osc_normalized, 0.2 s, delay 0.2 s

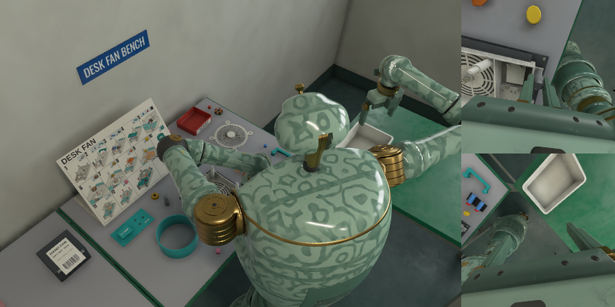R 334 -441 307, -1 -1 -100, 2 -100 1, 110. L 299 20 60, -1 0 -100, -86 -51 1, 19. Base. Camera -398 373 1231, 61 -22 -76, -34 -94 0

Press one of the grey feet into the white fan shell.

[0.000, 0.000, 0.000, 0.000, 0.000, 0.000, -1.00, 0.000, 0.000, 0.000, 0.000, 0.000, 0.000, 0.39, 0.000, 0.000, 0.000]
